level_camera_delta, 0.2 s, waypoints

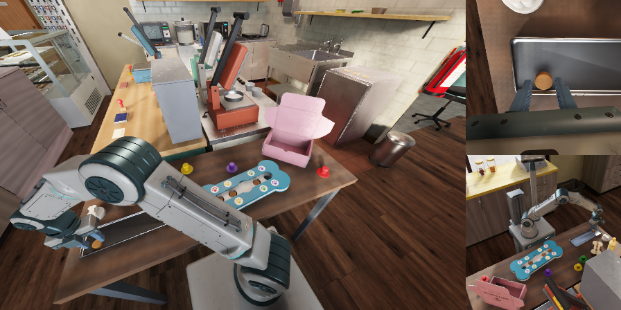R -494 603 185, 0 100 0, 88 0 48, 37. Base. Camera 638, 0 69 72, 100 0 0

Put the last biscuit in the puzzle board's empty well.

R500510500500502500500
